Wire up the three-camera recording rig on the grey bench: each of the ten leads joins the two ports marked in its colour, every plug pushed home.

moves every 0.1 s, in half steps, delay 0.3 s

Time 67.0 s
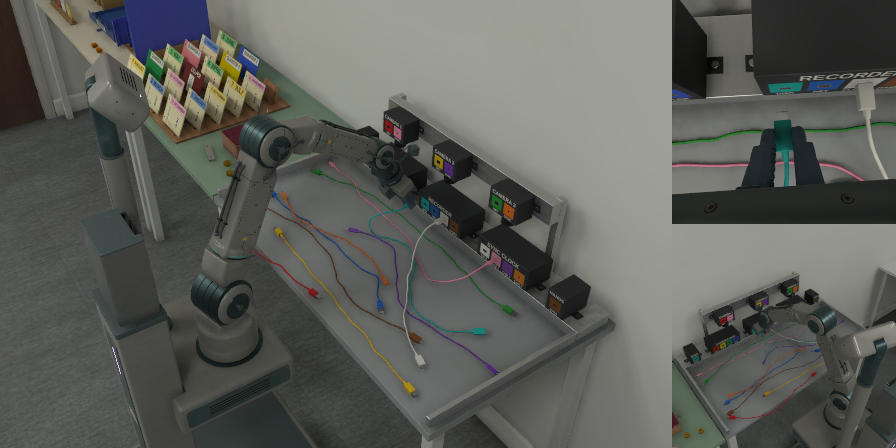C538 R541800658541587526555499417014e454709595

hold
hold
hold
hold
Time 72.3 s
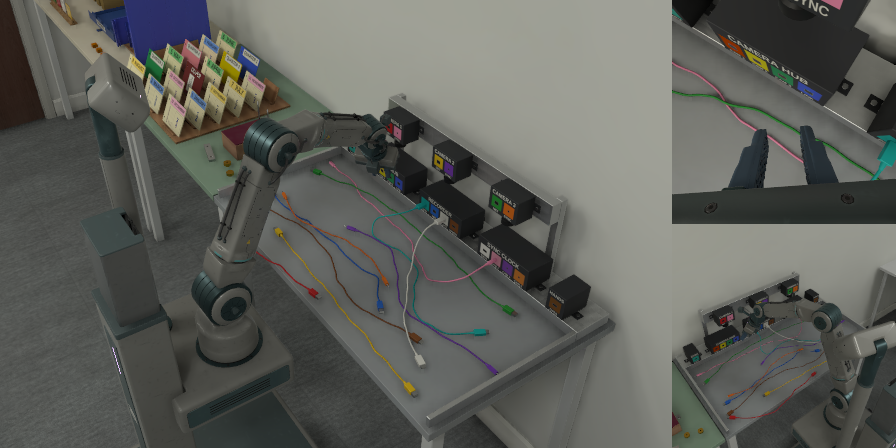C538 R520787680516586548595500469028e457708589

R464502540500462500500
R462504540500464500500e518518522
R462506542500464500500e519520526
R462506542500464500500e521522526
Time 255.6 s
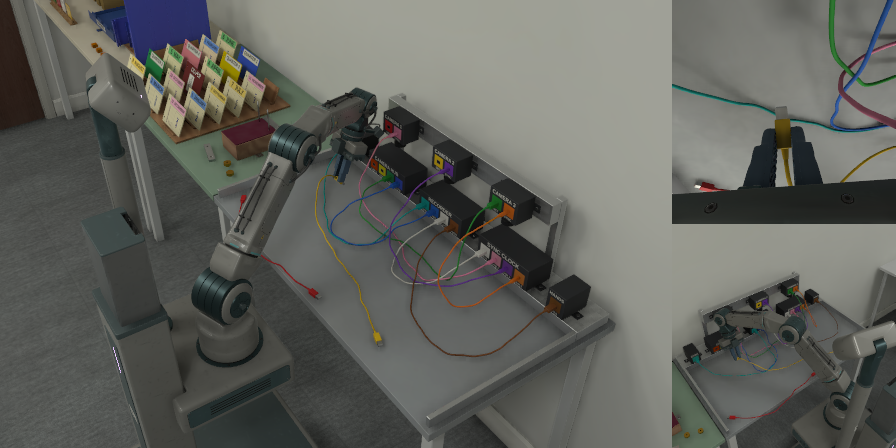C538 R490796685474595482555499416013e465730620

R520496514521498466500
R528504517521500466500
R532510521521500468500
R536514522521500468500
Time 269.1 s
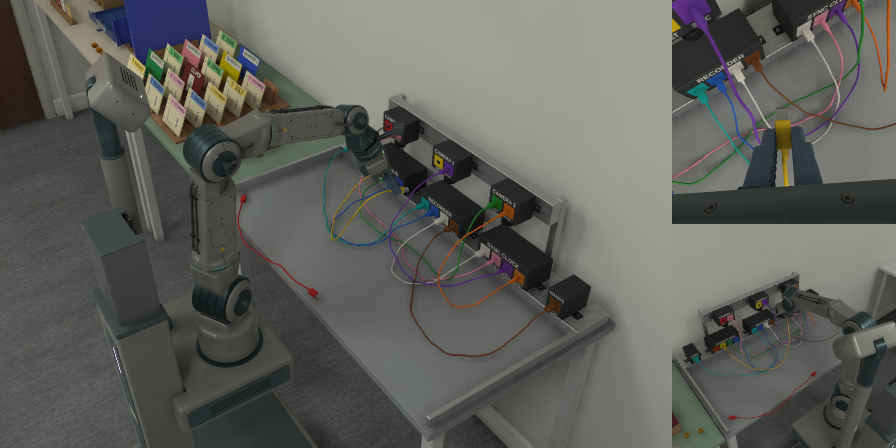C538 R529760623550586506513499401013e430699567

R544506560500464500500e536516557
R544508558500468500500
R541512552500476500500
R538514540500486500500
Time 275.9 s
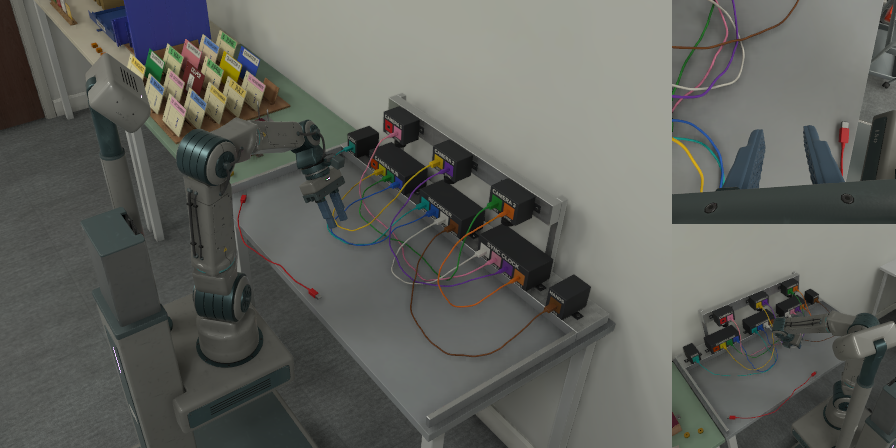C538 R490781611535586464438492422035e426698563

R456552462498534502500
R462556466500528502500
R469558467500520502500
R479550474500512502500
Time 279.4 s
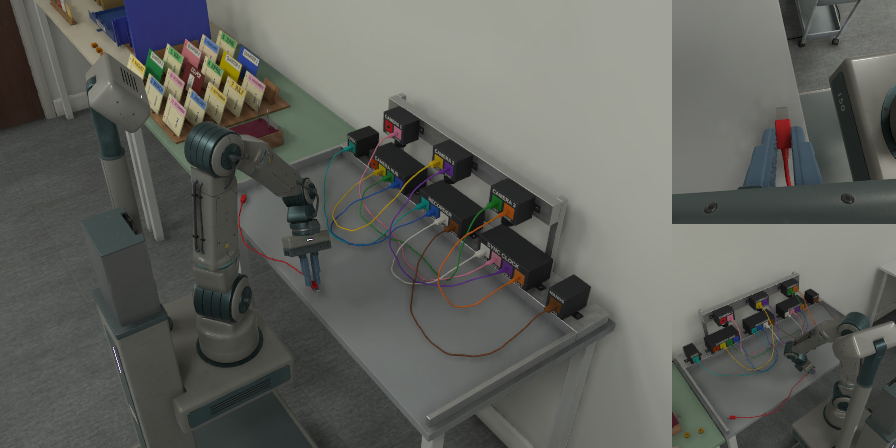C538 R475810592515586451411490455013e429699570

R503442586500462500500
R503448590502462498500
R503456594502462498500
R506462596502460500500
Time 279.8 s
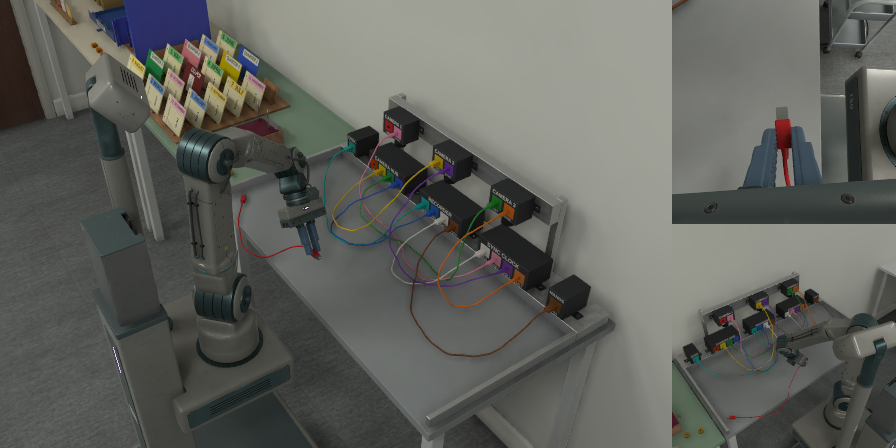C538 R475795606527586457425491435013e426698564

R510470599502460500500
R512474601504462498500
R512480603502462498500
R514486603502460500500
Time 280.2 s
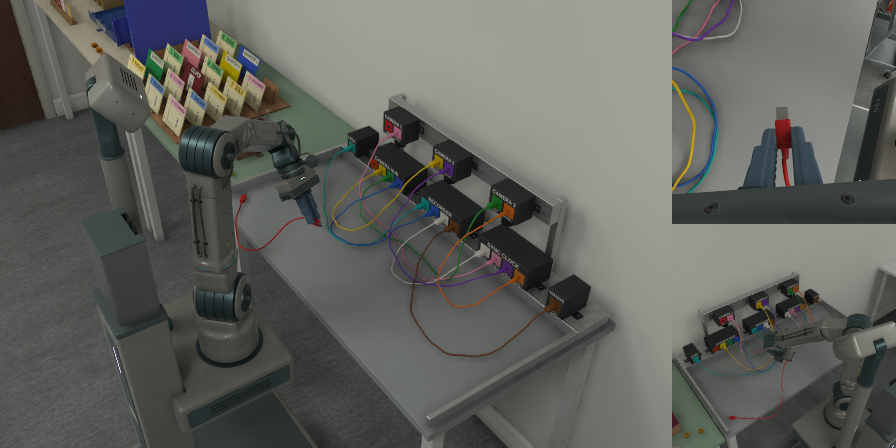C538 R476785625538586467445492417013e426699569

R518492603502460500500e499508554
R522496600504462500500
R524504602504462500500
R530510599504462500500
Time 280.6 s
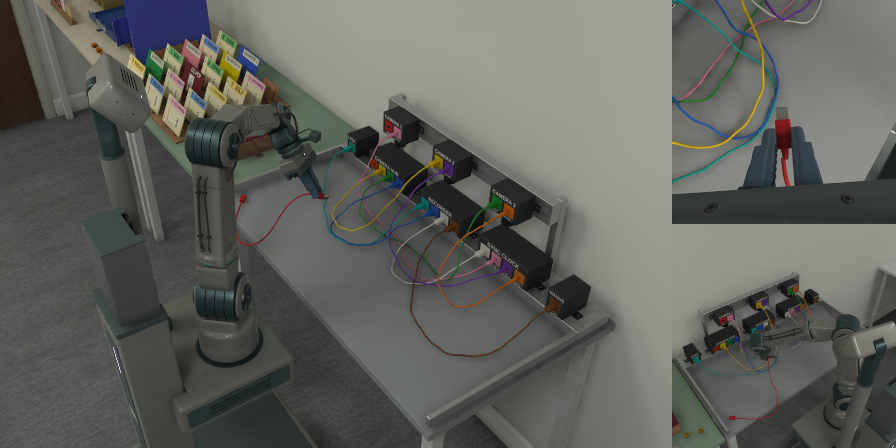C538 R478780647546586480471493405013e427700580

R532516599504460500500
R534520597504460502500
R537528593502462502500
R541534590502462502500
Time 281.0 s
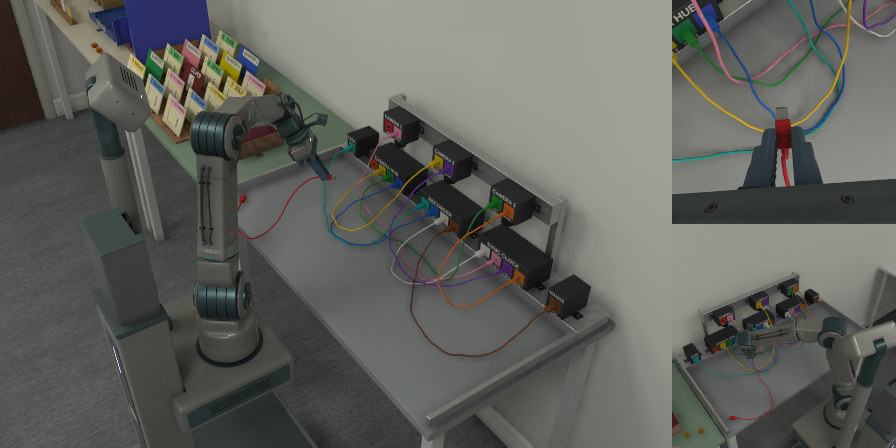C538 R482780665550587493494495400013e428703592

R545540586504460500500
R548546580504462500500
R551550569504464502500
R552554561502468502500
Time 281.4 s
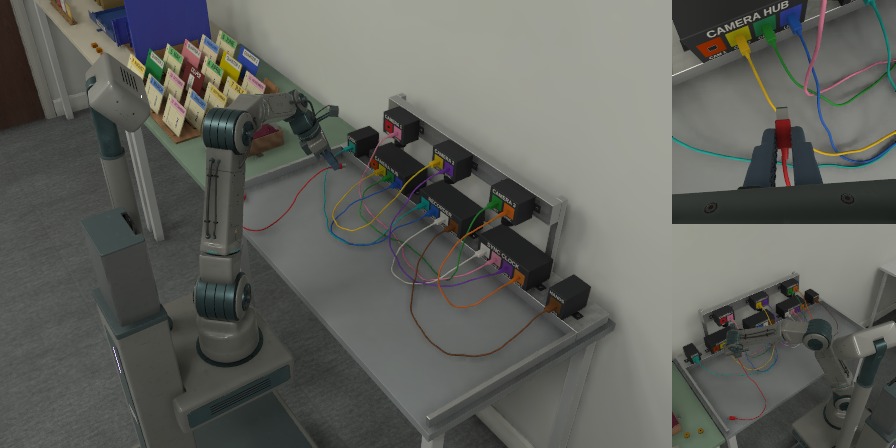C538 R490786688548587510525497403013e433708604

R551548547502476502500
R544544536502486502500
R530530523502492500500
R519518512
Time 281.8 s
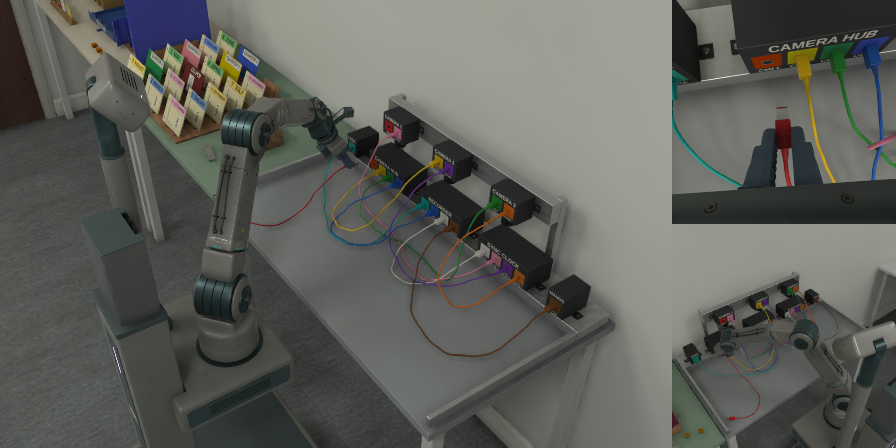C538 R500796703544587523549498413013e441715614

R509508505500500500500
hold
R502500500
hold
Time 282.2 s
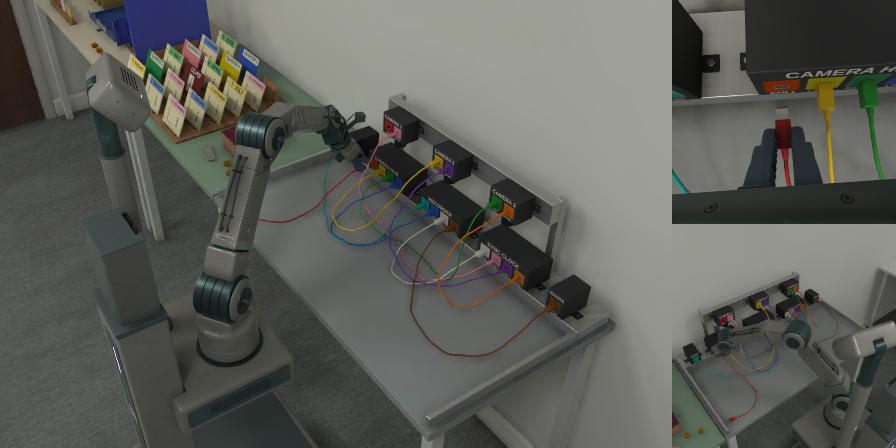C538 R507802709542587527556499417013e447720619

hold
hold
R502500502
R506500503502500500500
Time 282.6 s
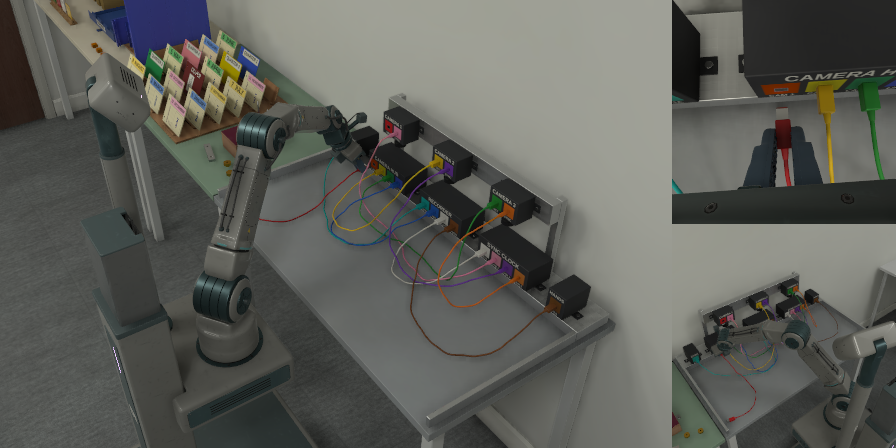C538 R508803709542587527555499417013e448721619

R511500507502500502500
R513500507502502502500
R513500509
R513500507502500500500
R515500509
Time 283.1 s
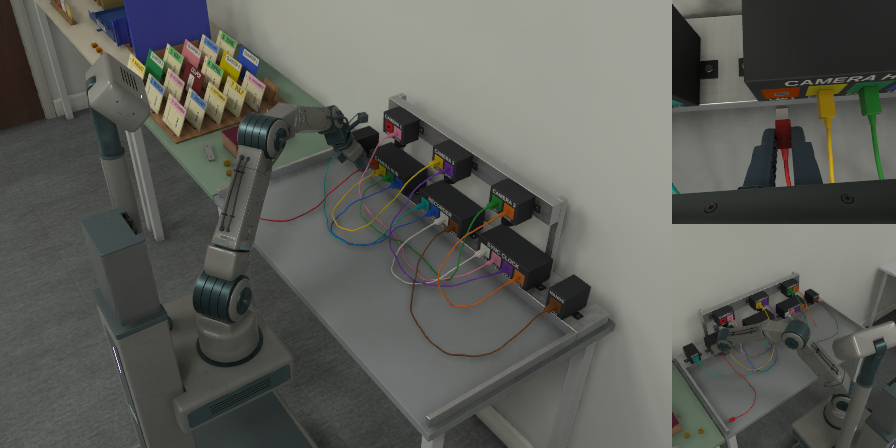C538 R509803710542587528555500417013e449721620

R515500509
R513500509
R515500511
hold
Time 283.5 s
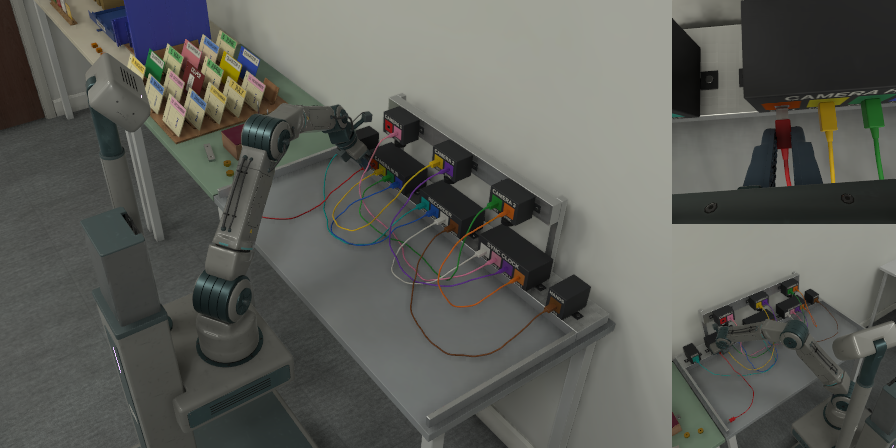C538 R512803711541586528555501416013e451723621

hold
R517504510
R523506514
R523506514
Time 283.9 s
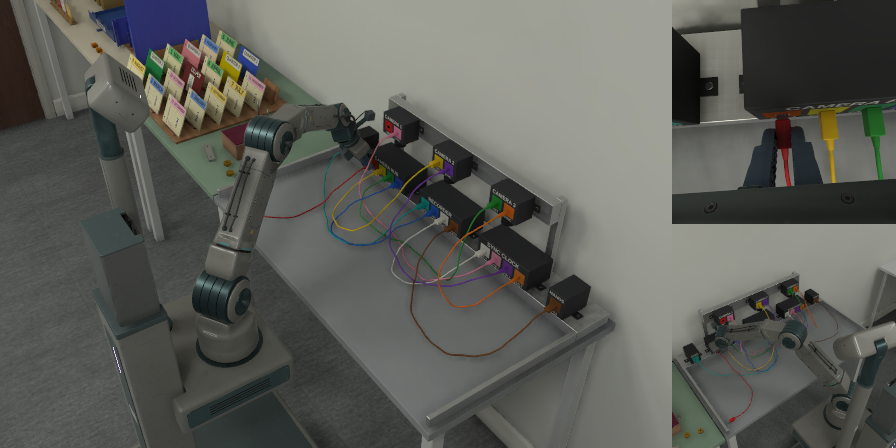C538 R513803712541587527555501416013e452724622

hold
R508502503
R500500500
R500500498
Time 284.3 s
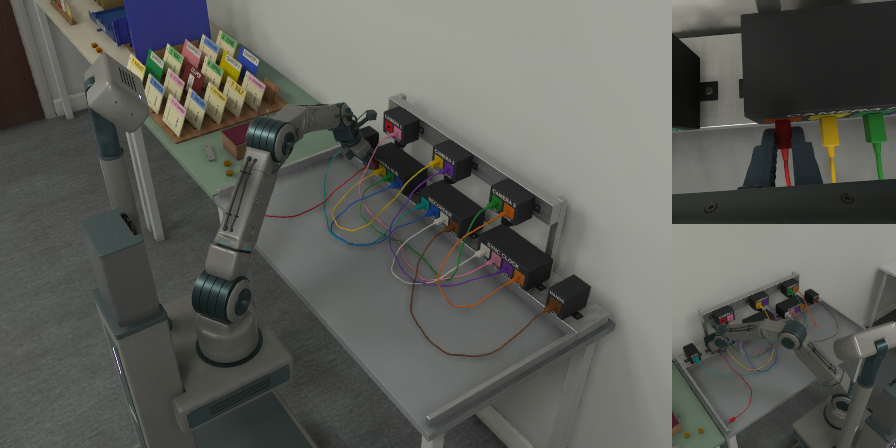C538 R514803713540587527555501416013e453725623

R500500498
R500500498
hold
R500500498500500500510
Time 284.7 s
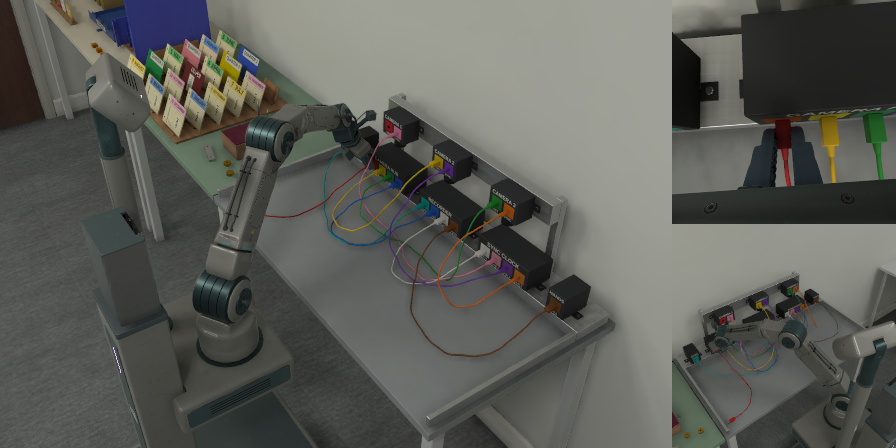C538 R514803713541587529555501417013e452724622

hold
hold
hold
R500498500
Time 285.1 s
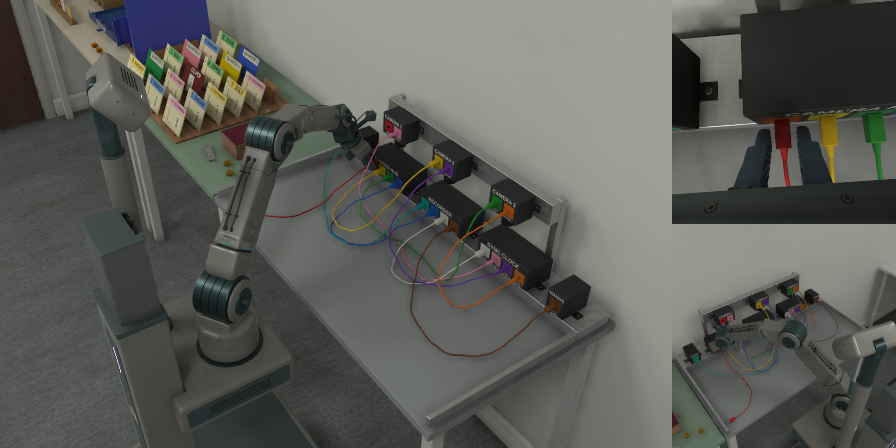C538 R514803713541586529555501417023e452724622

R498492498
R494484497
R483472492
R475460486498500500506
R464452480498494500500
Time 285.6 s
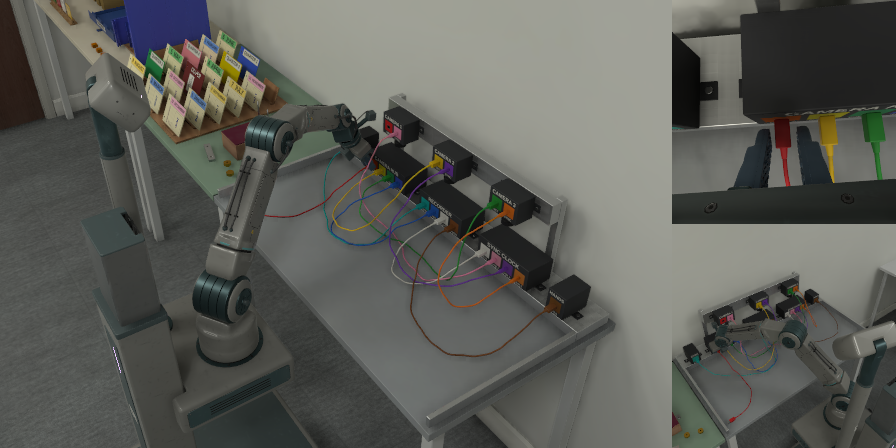C538 R514802713541586529555501417023e452724622

R453454477500486500500
R443464474500476500500
R435476474500468500500
R433484477500464500500
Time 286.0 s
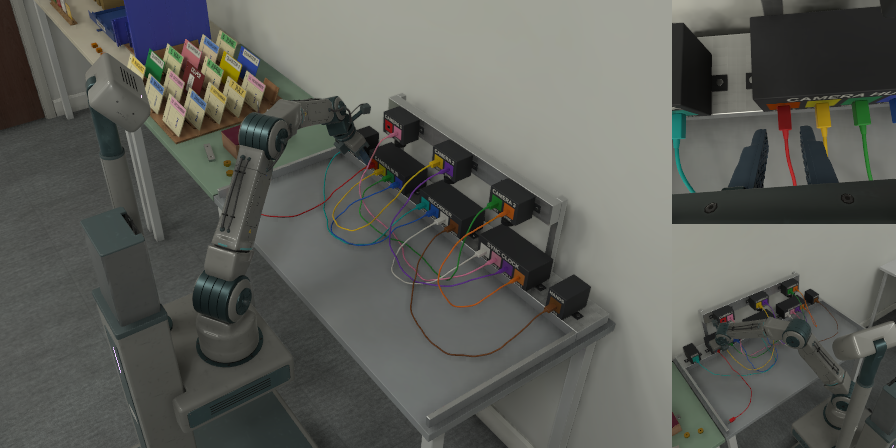C538 R509795710541587529556501417029e449719617

R433488477500462502500
R433492477500462502500
R431494477498462500500
R430494479498462500500
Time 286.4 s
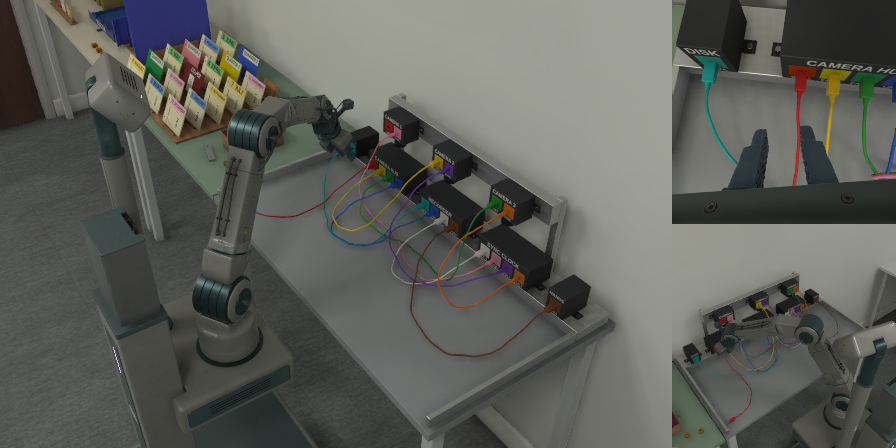C538 R496789705535586537572501431029e444711606

R432496479500462502500
R433498477500464502500
R432500479500464500500
R430500479500462500500
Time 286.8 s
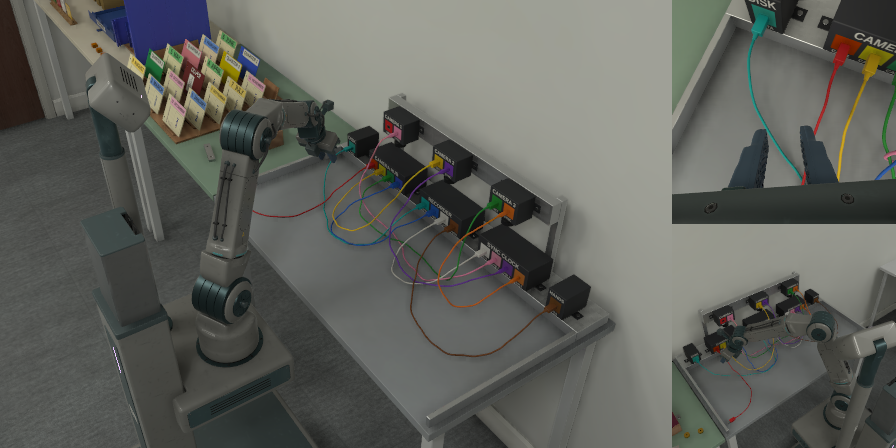C538 R481788700523586544588500453029e442706596

R432502479500462502500
R432504479498462502500
R430506481498462500500
R432506481500462500500
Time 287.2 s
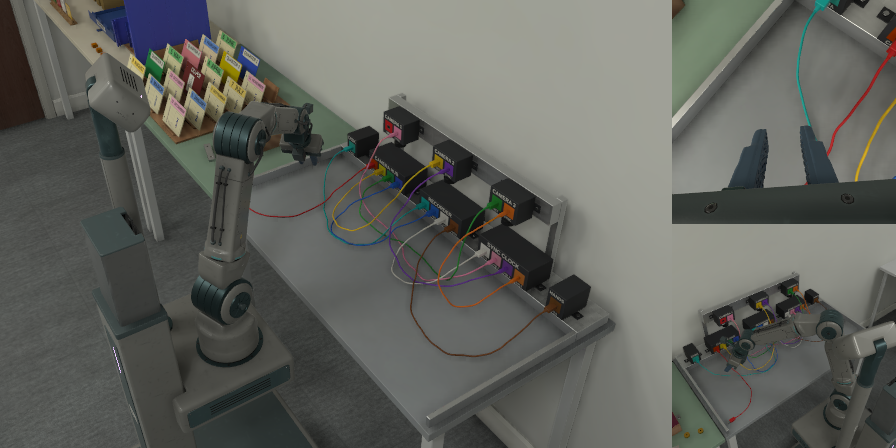C538 R469788696513586549597500475029e439703588

R432506481500462500500
R432510481500462502500
R430514483500462502500
R432516483500462500500
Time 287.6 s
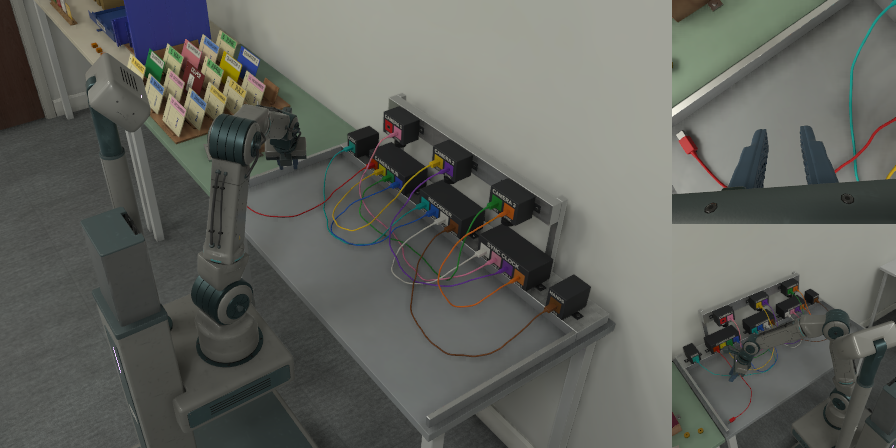C538 R453789691498587550600500505029e437702584

R432520485500462500500
R434526486500464500500
R439534488500466500500
R443542492500472500500
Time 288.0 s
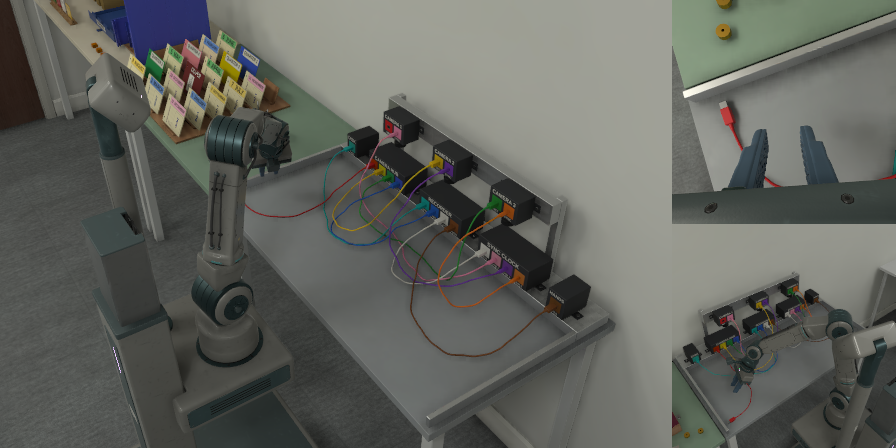C538 R439791687484587547595500532029e436701582

R451546497500480502500
R466542499
R480532502500496500500
R492520501
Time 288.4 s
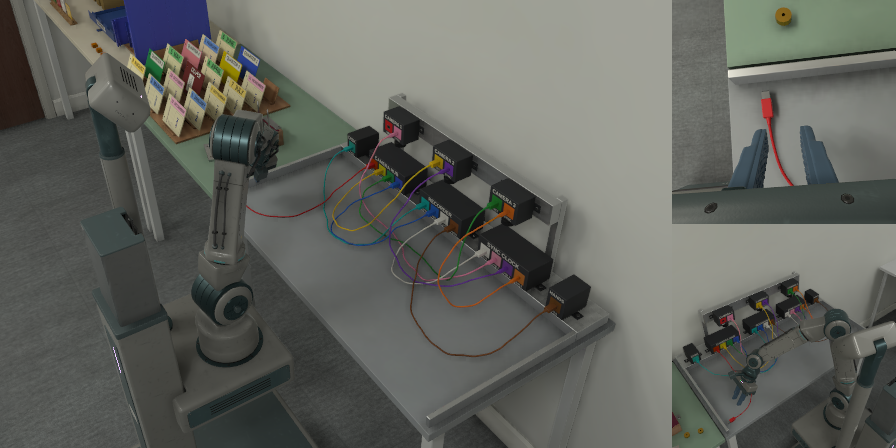C538 R426798685474587542584499554029e439702585

R498508502
hold
R500500500
hold
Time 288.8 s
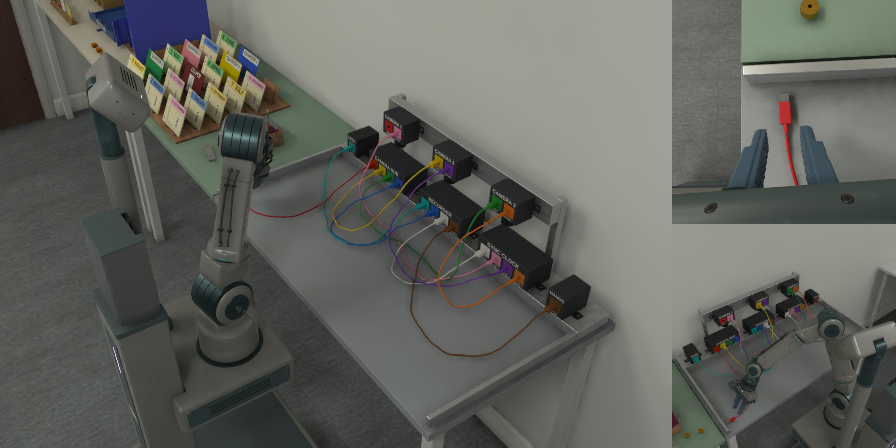C538 R420805685471587541582500558029e442704589

hold
R498506504
R495512509
R489524515
R486530520500502500500
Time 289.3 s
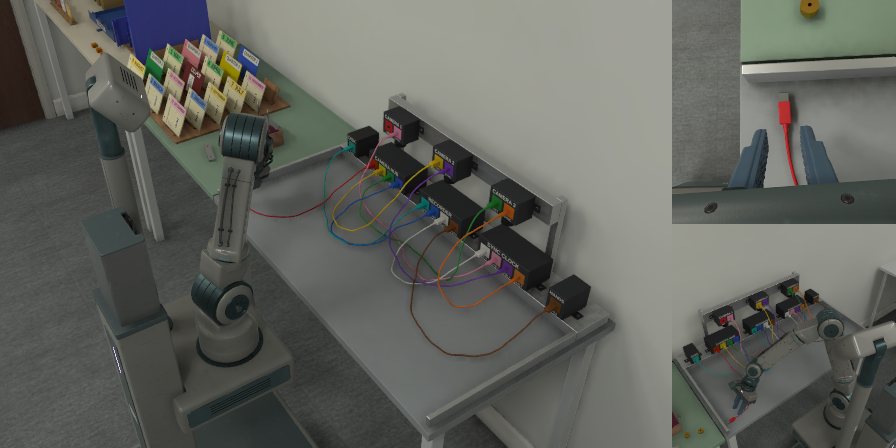C538 R421806685471587541582500558029e442704589

R488534519
R489530515
R493526511
R495520507
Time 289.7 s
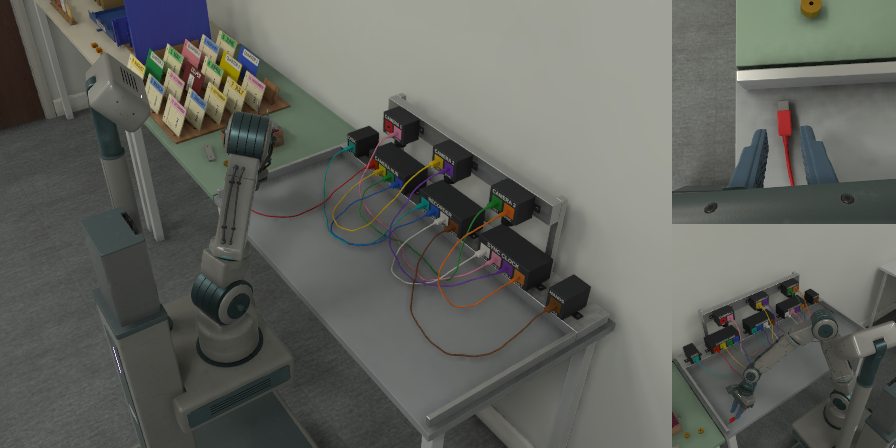C538 R419810688471587541582500557029e444706594

R498514504
R498510502
hold
R500504500500500500471
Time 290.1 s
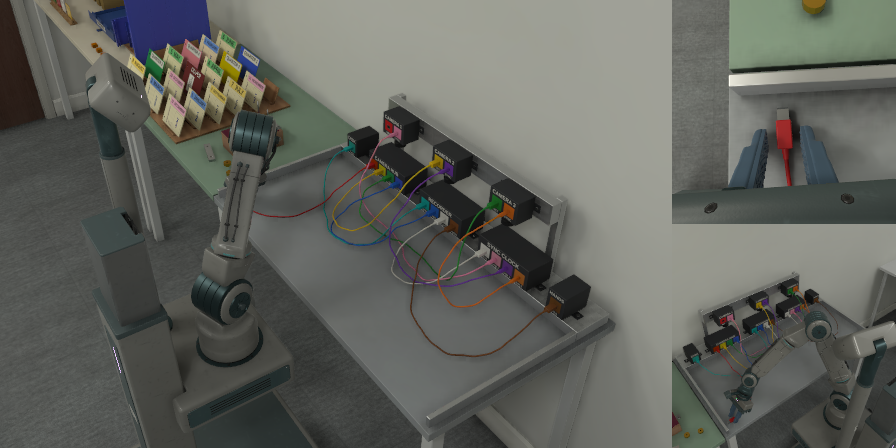C538 R417816691472587541582500557029e446708600

hold
hold
hold
hold
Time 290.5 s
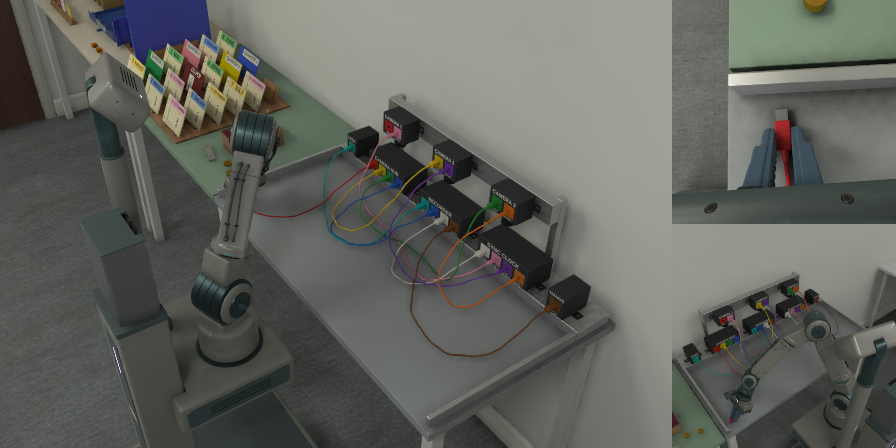C538 R417816691471586541582500557013e446709601

hold
R502496502
R504488500498502500500
R510466495500506500500
R517444490500514500500
R529426487500522500500
R539420486500530500500
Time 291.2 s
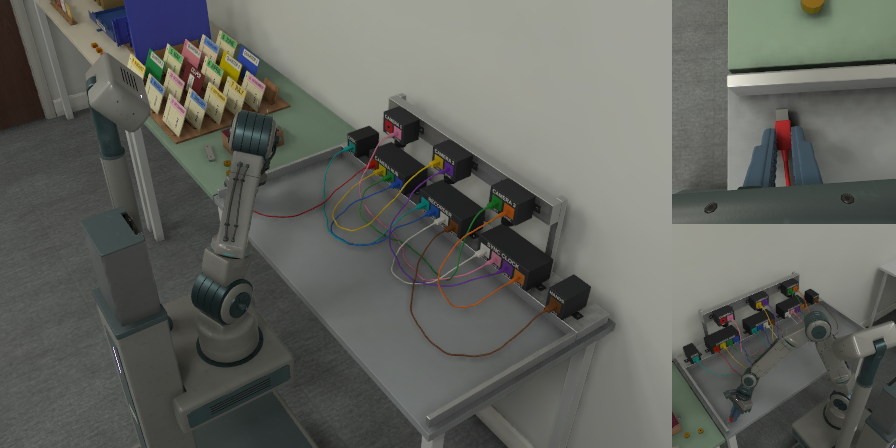C538 R417815691472587541583500556013e446709600

R549420487500536498500
R555424488500538498500
R559428490500538500500
R565434491500538500500
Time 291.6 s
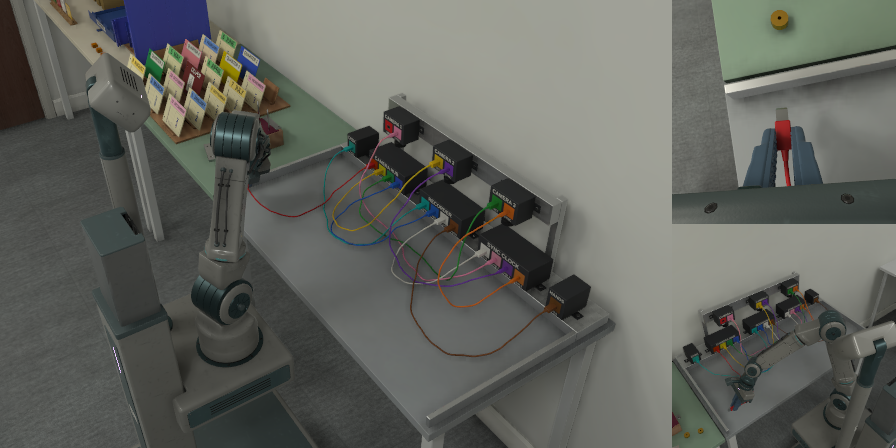C538 R424800688479587546591500541013e438703589

R572438495500538500500
R576442496498538498500
R578444498498538498500
R578448500500538498500
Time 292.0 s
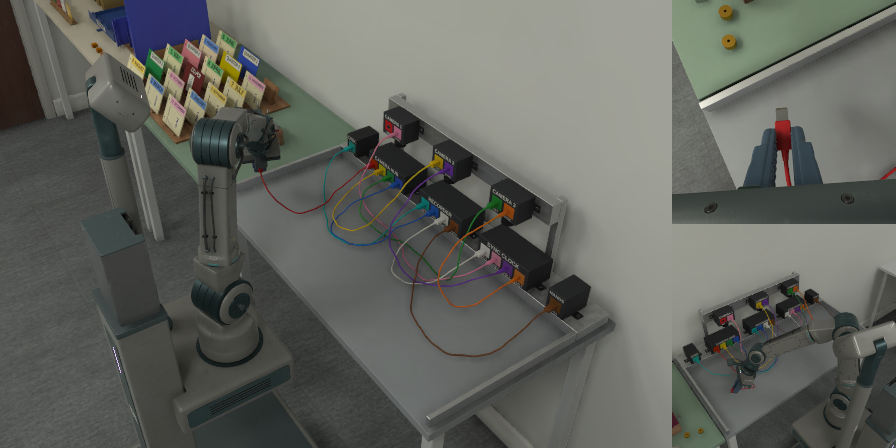C538 R435787686491587549598500518013e430700578

R583454502500540500500
R585458504500540500500
R587464505500538500500
R587466507500538498500
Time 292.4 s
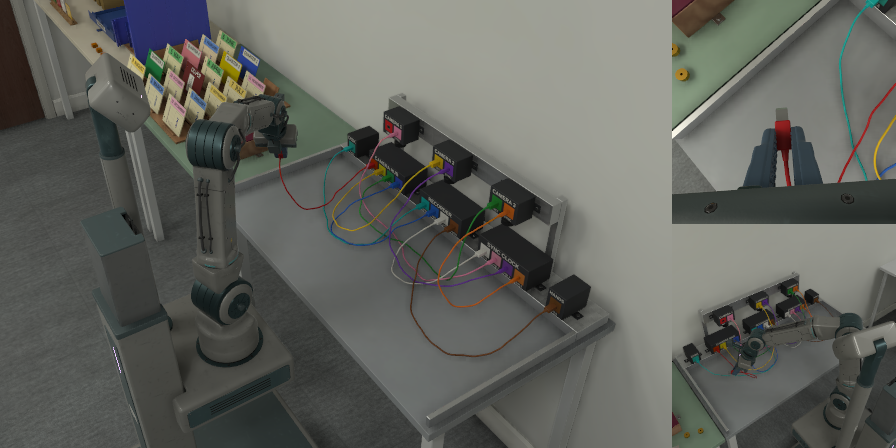C538 R453774686507587549599500487013e428699575

R589468509500538498500
R592474511500538498500
R592478513500538500500
R592482513500538498500
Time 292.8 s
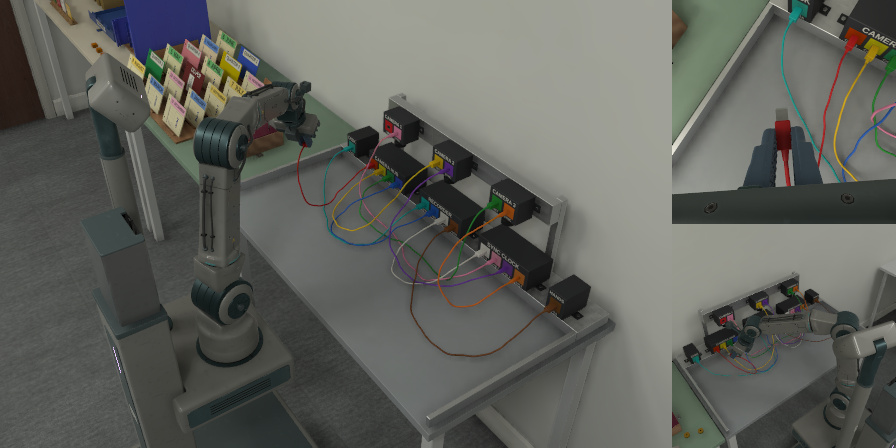C538 R471766687520587545592500460013e432700578

R592486513500538498500
R592492515500538498500
R592498515500536500500
R588502515500534500500
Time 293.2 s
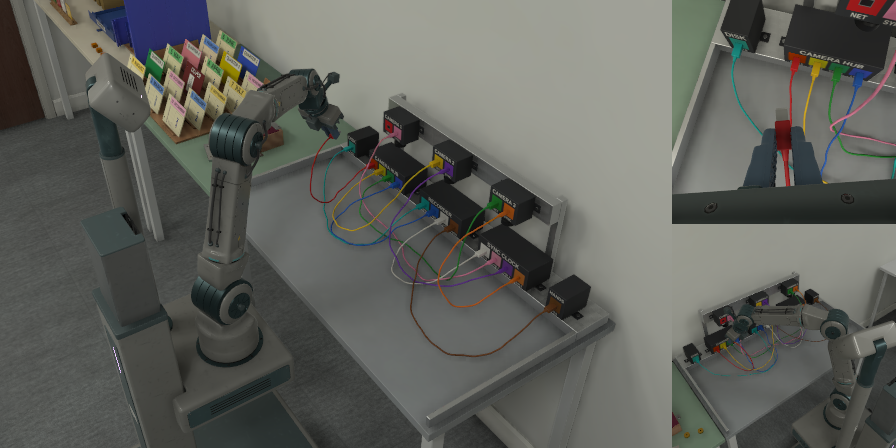C538 R490762690532587538577499437013e438702585

R578506514500526498500
R564510514500516498500
R543510510
R527506505
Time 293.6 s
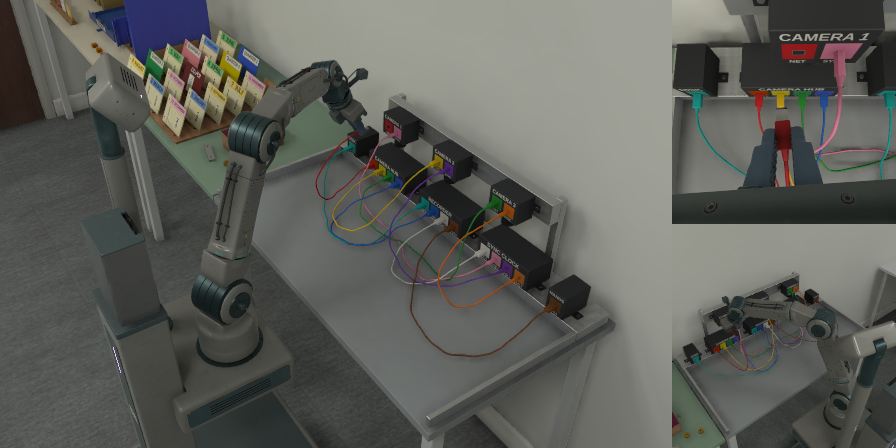C538 R508761693540587528559500419013e447707596

R512502503
R506500503
hold
hold
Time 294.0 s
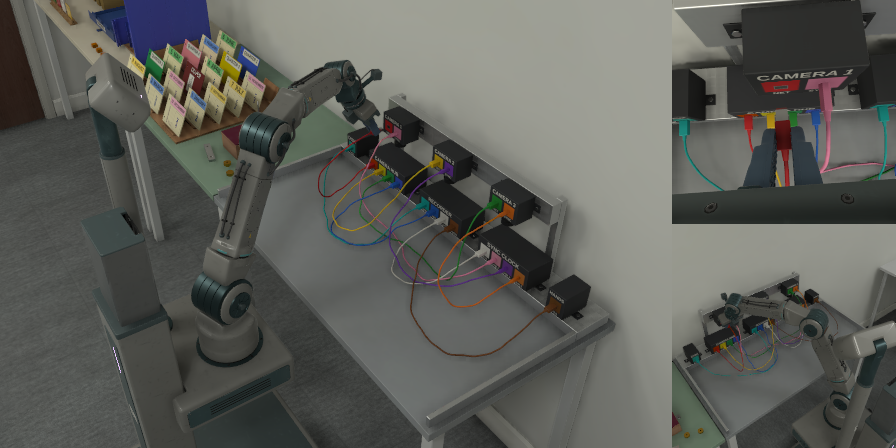C538 R517763695541587526555499417013e452711601

hold
R502500502500502500500
R506500503502502500500
R511500505502502500500
R513498507502502502500
